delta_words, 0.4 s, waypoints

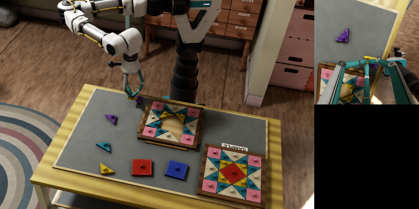R -65 1096 1206, 1 100 0, 46 -1 89, 4, tips 0 -5 200, 7 9 200, -8 6 200. Base. Camera 1992, 3 69 72, 100 -5 0

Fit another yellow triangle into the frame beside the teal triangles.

R right 123 up 1 near 115 cw 9 open 8t500517493i482486491m519488491 B500500500
